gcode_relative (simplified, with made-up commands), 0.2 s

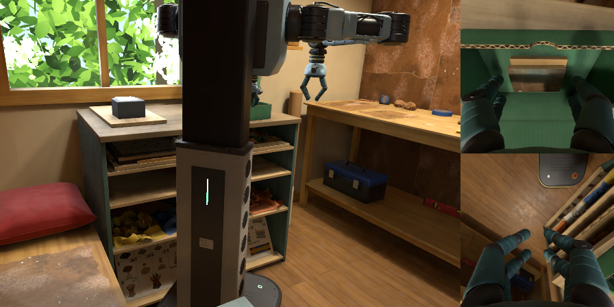R 400 -231 1001, -1 0 -100, 0 100 0, 19, tips 19 -18 131, 19 18 131, -19 18 131, -19 -18 131. L 567 104 910, 18 26 -95, -81 58 0, 103, tips 19 60 131, 19 -59 131, -19 -61 131, -19 60 131. Base. Camera -1044 -346 1180, 91 29 -29, 31 -95 4

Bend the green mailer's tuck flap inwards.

T1 G91 G1 X0.0 Y0.0 Z0.0 A0.0 B0.0 C0.0 S19.9
T2 G91 G1 X0.3 Y0.5 Z28.9 A0.0 B0.0 C0.0 S103.3
